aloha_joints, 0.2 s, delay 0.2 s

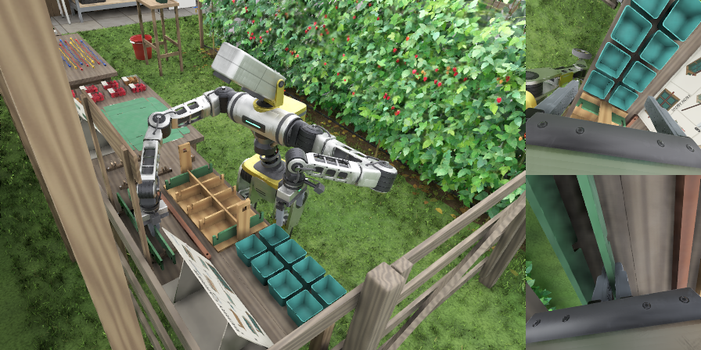R joints 86 15 -109 61 -84 70 -32, 544 -99 35, 0 0 -100, -98 21 0, 8. L joints 106 87 -86 132 104 -104 -38, 290 330 245, 0 0 -100, 100 10 0, 110. Torso joints 466. Base. Camera 1059 843 1105, -61 -50 -61, -66 75 4
[1.845, 1.521, -1.505, 2.296, 1.813, -1.809, -0.668, 1.00, 1.495, 0.261, -1.910, 1.072, -1.460, 1.221, -0.552, 0.07, 0.466, 0.000, 0.000, 0.000]

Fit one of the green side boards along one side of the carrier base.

[1.845, 1.521, -1.505, 2.297, 1.813, -1.809, -0.668, 1.00, 1.580, 0.305, -1.885, 1.179, -1.440, 1.287, -0.503, 0.00, 0.466, 0.000, 0.000, 0.000]
